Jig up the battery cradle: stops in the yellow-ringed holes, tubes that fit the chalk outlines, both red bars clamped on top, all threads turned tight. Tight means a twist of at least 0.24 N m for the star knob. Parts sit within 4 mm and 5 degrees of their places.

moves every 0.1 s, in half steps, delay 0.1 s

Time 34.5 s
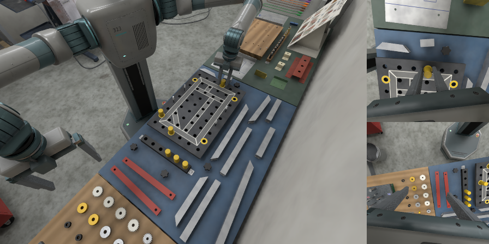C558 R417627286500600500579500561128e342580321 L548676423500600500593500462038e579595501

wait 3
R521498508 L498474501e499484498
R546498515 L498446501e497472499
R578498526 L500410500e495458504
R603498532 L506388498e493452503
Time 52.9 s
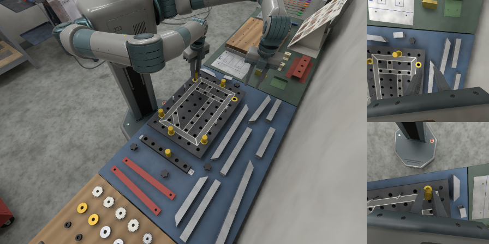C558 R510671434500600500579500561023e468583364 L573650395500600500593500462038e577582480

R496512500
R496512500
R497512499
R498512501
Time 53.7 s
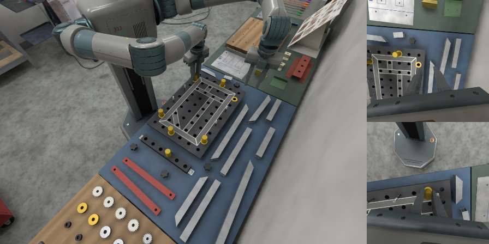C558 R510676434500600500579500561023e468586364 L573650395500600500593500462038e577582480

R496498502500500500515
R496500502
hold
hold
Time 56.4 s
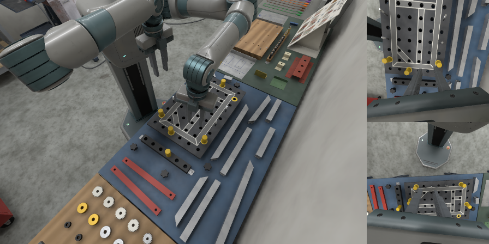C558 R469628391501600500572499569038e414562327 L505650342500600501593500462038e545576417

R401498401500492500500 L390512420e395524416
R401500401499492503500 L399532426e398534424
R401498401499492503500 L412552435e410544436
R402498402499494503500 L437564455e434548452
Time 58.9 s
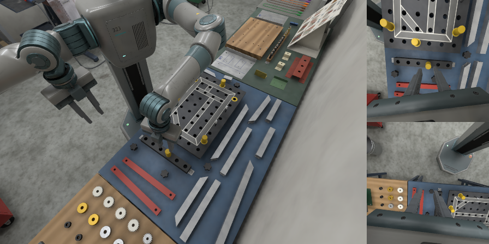C558 R417628336501600500562499578038e337586321 L478663322500600500593500462038e519586396

hold
hold
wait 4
L500518504
L500538504
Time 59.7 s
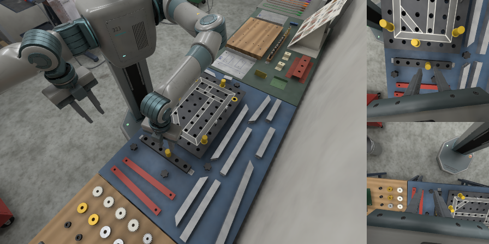C558 R417628336501600500562499578038e338586320 L478664322500600500593500462038e520586396

L500564504
L501576502
L501574502e494546492
L501558502
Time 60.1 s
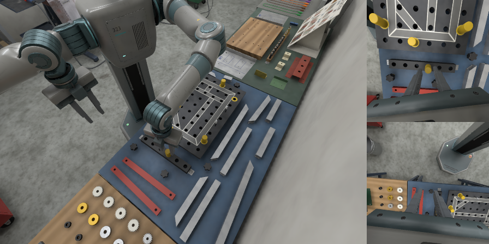C558 R417628336501600500562499578038e338586320 L478674322500600500593500462038e520592396

L501534502
hold
L500504504
hold
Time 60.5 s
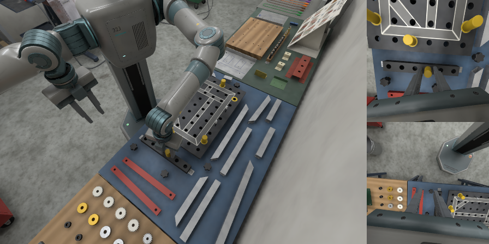C558 R417628336501600500562499578038e338586320 L478680322500600500593500462038e520596395

hold
L501498502500502500474
hold
hold
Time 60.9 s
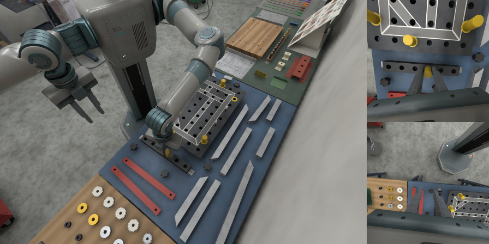C558 R417628336501600500562499578038e338586320 L478681322500600500592500462023e520596395

hold
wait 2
L500476504
L500450504
L502412504
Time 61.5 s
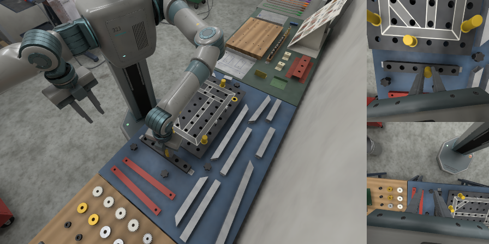C558 R417628336500600500562499578038e338586320 L478679322500600500592500461023e519596395

L507390510e502438510
L530396531e531436528
L556418556e563444547
L583450578e593464565
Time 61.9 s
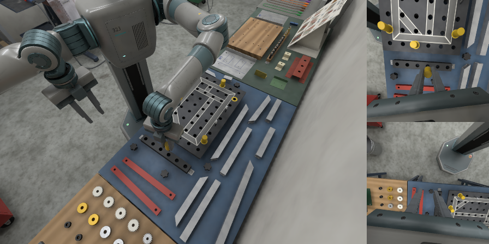C558 R417628336501600500562499578038e338586320 L481663324500600500592499461023e521587397

L597474589e604480576
L603490593e604490582
L601498596e599494584
L601498596e595496590
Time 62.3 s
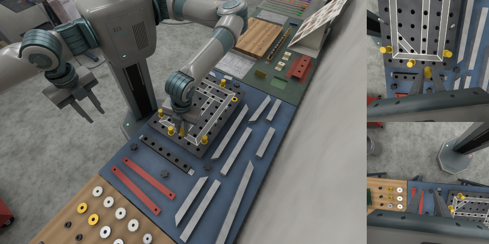C558 R417628337501600500562499578038e338586320 L496659338500600499592500461023e538581410

L602498598e587494592
L604498597e583496598
L602498598e577500600
L601498596e572502604
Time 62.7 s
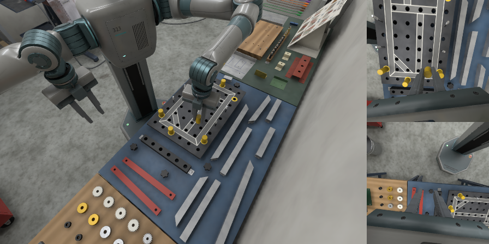C558 R417628336501600500562499578038e338587321 L514659354500600499592500461023e554580426

L601498596
L601498596
L601498596
L601498596e549510612
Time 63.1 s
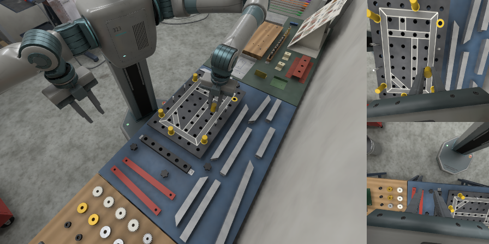C558 R417628336501600500562499578038e338587321 L531659370500600500592500461023e566580444

L603498595e542510610
L601498596e537510613
R499498503 L601504594e532516610
L594520588e525522600
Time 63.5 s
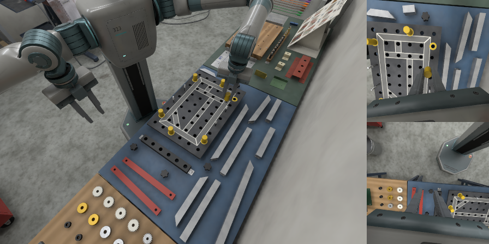C558 R417628337501600500562499578038e338587321 L548659386500600500592500461023e574582464

L580538577
L555552553
L528554530
L509538511
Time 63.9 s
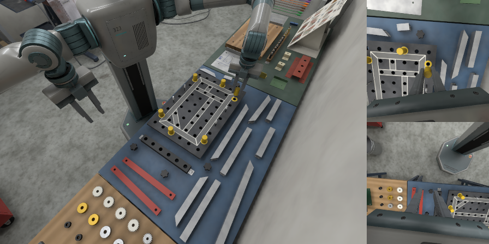C558 R417628337500600500562500578038e338587321 L561666397500600500592500461023e578587480

hold
hold
hold
hold
hold
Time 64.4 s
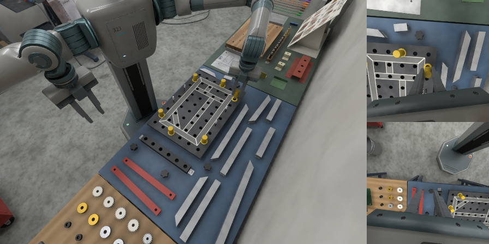C558 R417628337500600500562500578038e338587321 L561670398500600500592500461023e579589481

hold
hold
hold
hold
hold
L498498501
hold
hold
L498496501
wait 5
L499500503
L499504503
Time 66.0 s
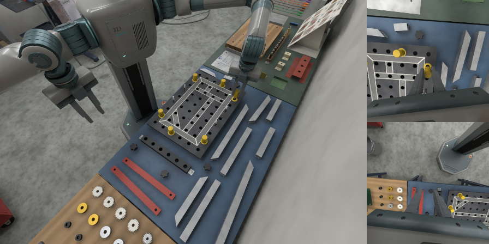C558 R417628337500600500562500578038e338587321 L561670398500600500592500461023e578589480

L499510503
L499512503
L499512503
L499512503
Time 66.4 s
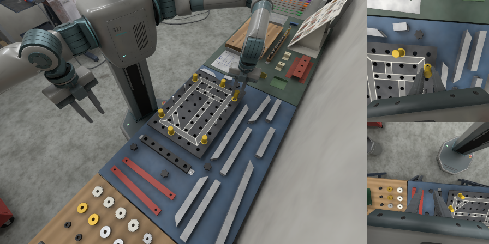C558 R417628337500600500562500578038e338587321 L561671398500600500592500461023e579590480

L499512503
L498516501
L498514501
L498512501
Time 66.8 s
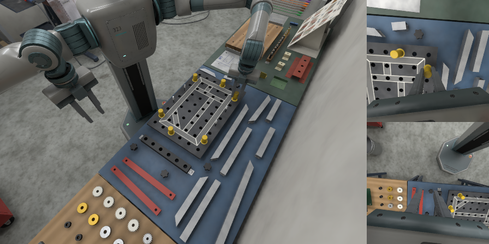C558 R417628337500600500562500578038e338587321 L561674398500600500592500461023e579591480

L499510503
L499508503
hold
hold
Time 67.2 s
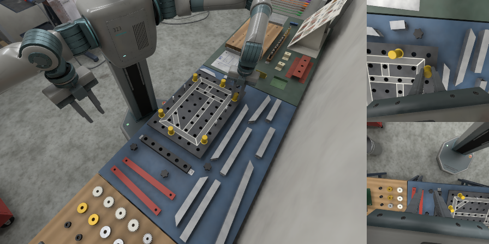C558 R417628337500600500562500578038e338587321 L561676398500600500592500461023e579592480

L498500501498500501515
hold
L499500503500500500500
hold
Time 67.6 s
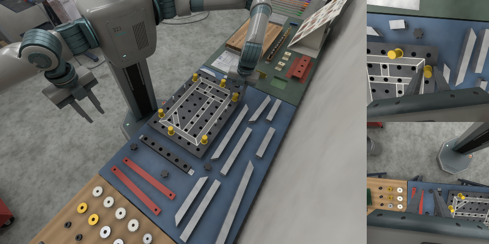C558 R417628337500600500562500578038e338587321 L561676398500600500592500461038e579593480

hold
L498494501
L498476501
L498452501e497472503
L501420502
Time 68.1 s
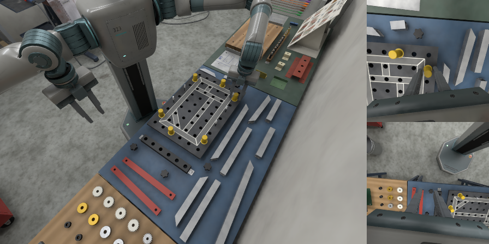C558 R417628337500600500562500578038e338587321 L561675398500600500592500461038e579592480

L498394496
L491390473500502500500
L482400442500506500500
L475428411500510500500e475458406
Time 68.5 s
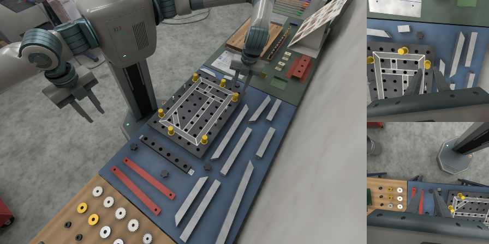C558 R417628337500600500562500578038e338587321 L561658396500600499592500461038e578585480

L470454387500514500500
L467478375500514500500
L465490371500514500500
L465496371499514498500
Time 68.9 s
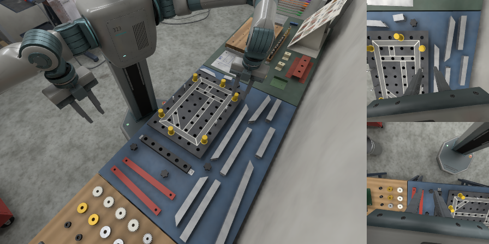C558 R417628336500600500562500578038e338587321 L556651377500600500589501454038e573579463

L465498371497516499500e445506371
L467510377497516499500e441512377
L471522386497514499500
L478536418
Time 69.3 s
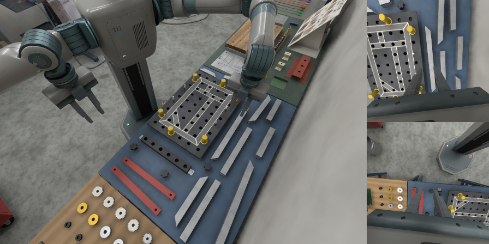C558 R417628336500600500562500578038e338586321 L550651355500600501584501446038e565580442

L489544453
L497534482497502499500
hold
hold
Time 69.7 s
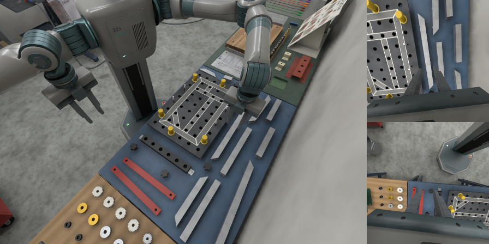C558 R417628336500600500562499578038e338587321 L548658346500600500583500444038e559585431

hold
hold
hold
hold
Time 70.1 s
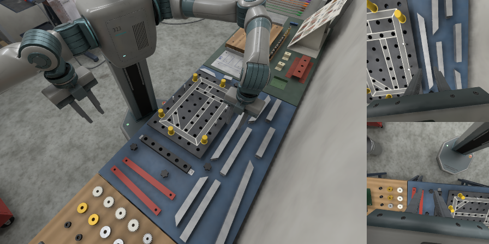C558 R417628336501600500562499578038e338587321 L548658346500600500583500444038e559585431

hold
hold
hold
hold
L502498504
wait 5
L508516518
L518538532
L527572543e527534532
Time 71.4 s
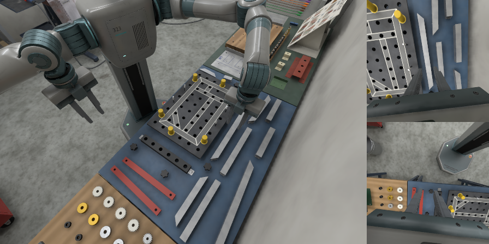C558 R417628336501600500562499578038e338587321 L549659347500600500583500444038e560585432

L529596544
L521612534
L510614519
L502596510
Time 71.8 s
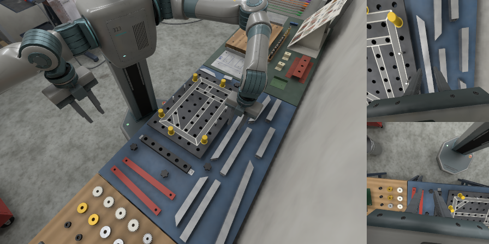C558 R417628337500600500562499578038e338587321 L553673353500600500583500444038e565592437

L500572504
L499542503
hold
hold
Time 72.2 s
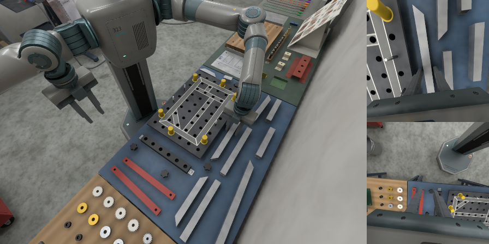C558 R417628336500600500562499578038e338587321 L553687354500600500583500444038e565600437

hold
L499498503500500500475
hold
hold
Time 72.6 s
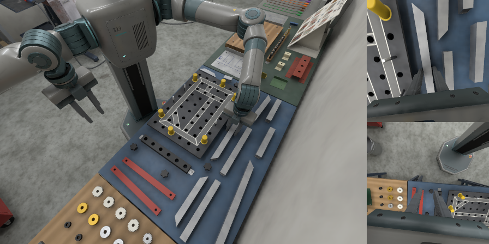C558 R417628336501600500562499578038e338587321 L553688354500600500583500444024e565601437

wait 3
L499472503e497480497
L498444505
L492406508
L483382516
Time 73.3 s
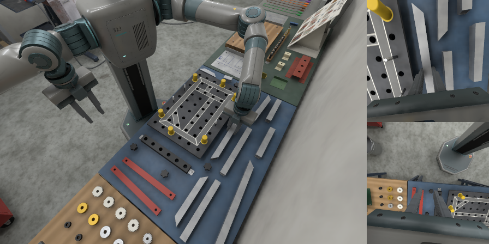C558 R417628336500600500562499578038e338587321 L553685354500600500583500444025e565598437

L468374527
L455376537e503430527
L440388549e503434527
L429402558e502438532
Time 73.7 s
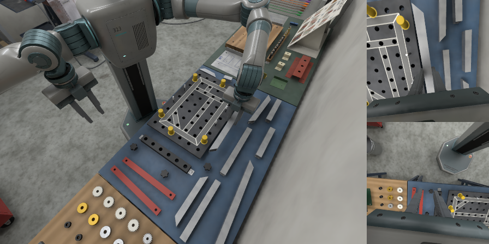C558 R417628337500600500562499578038e338587321 L549666357500600500583499444025e566588441

L416418568e502446532
L408432574501502502500e502452530
L403446578e501460528
L400458582e499464522
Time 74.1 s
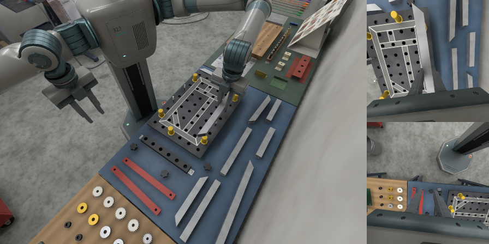C558 R417628336500600500562499578038e338587321 L536652367501600499583499444025e567578447

L396468583e495468515
L394476584e496474510
L392486585e493474503
L393494586e490478496
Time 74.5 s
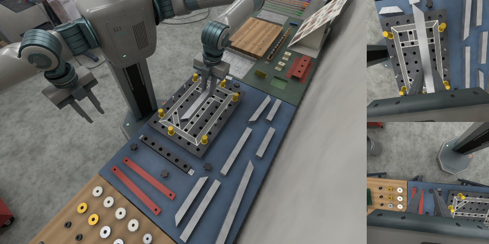C558 R417628336500600500562499578038e338587321 L519646380500600499582499443025e567571451

L396510583501502502500e487486486
L403530578e485496474
L424564561e489520463
L446594542e495544458
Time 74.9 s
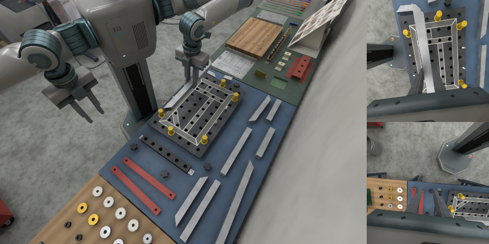C558 R417628337500600500562499578038e338587321 L502647394500600499582499443025e565568450

L472612525
L488614514
L497596508
L498572505
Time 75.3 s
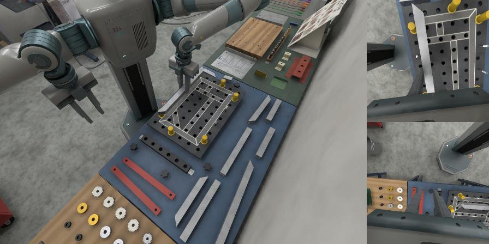C558 R417628336500600500562499578038e338587321 L495665399500600500582500443025e565577443

L497542503
L497518503
hold
hold
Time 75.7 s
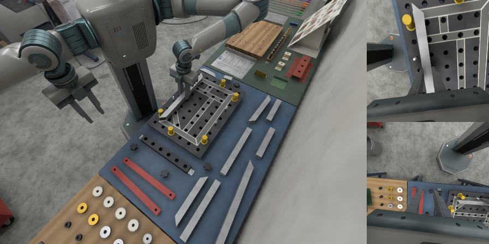C558 R417628336500600500562499578038e338587321 L495675399500600500582500443025e565584441

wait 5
L499498503
L496500506
L492504508
L492506508
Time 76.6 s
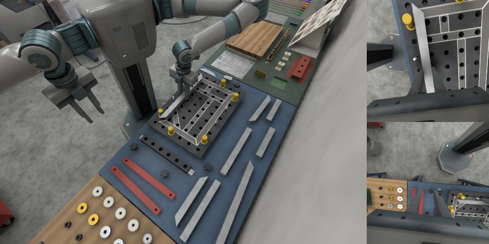C558 R417628336500600500562499578038e338587321 L494676399500600500582500443025e565585440

L494508507
L498506505
hold
hold
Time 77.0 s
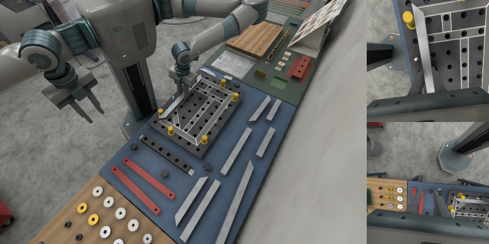C558 R417628336500600500562499578038e338587321 L494677400500600500582500443025e565586439

hold
L499502503500500500511
hold
hold
hold
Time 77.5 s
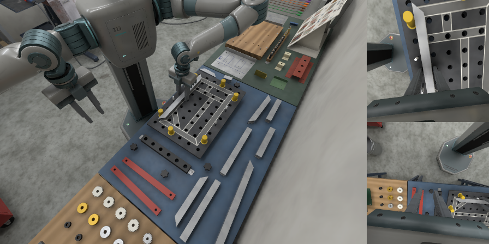C558 R417628336501600500562499578038e338587321 L493678400500600500582500443036e565586439

hold
L502498504
hold
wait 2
L501476502
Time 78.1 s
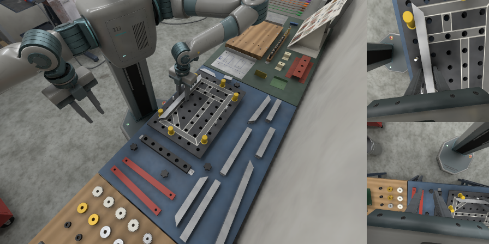C558 R417628336501600500562499578038e338587321 L494678400500600500582500443036e565586439

L501450502e496458510
L501416502e493434518
L504396498500494500500e494426526
L522400486500474500500
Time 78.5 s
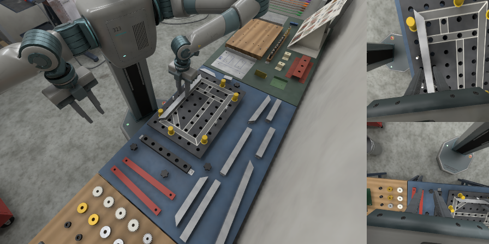C558 R417628336500600500562499578038e338587321 L494669400500600500582500443036e564580441

L542420471500450500500
L561450459500430500500
L567474452500422500500
L570490451500420500500
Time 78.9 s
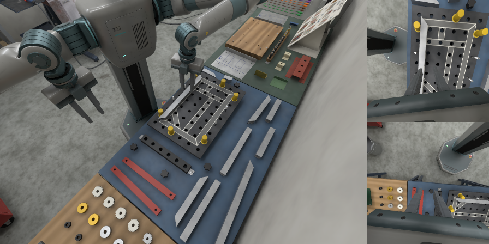C558 R417628336501600500562499578038e338587321 L501656394500600500595500469036e565572447

L570496451500418500500
L570498451499418498500e503498507
L570498451499418498500e499496503
L570496451499420498500e497496499
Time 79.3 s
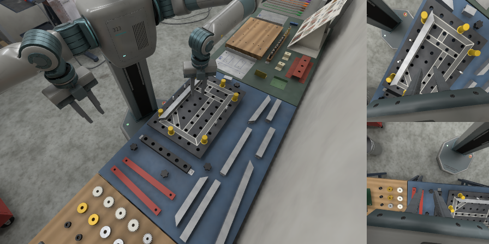C558 R417628336500600500562499578038e338587321 L513656386500600500599500516036e566572450

L570498451499420498500e498500496
L570498451499420498500e497500493
L572500450497418499500e495502489
L571498448497418499500e495502487
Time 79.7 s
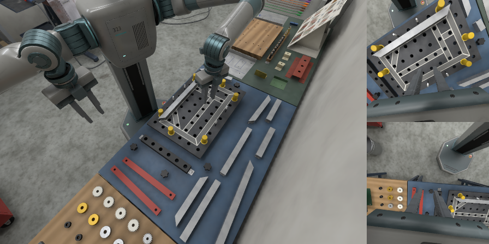C558 R417628336501600500562499578038e338587321 L524656377500600501581500559036e566571449

L570498451497418499500e493502483
L570498451500420500500e491504478
L570498451500420500500
L570498451499420498500
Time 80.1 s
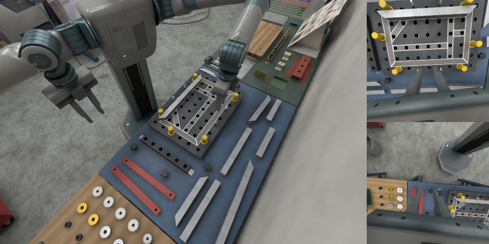C558 R417628336501600500562500578038e338587321 L536656368500600500544500590036e565571447

L568498451499420498500
L567498454497424499500
L560500457497430499500e486508467
L547508467497444499500e488508471
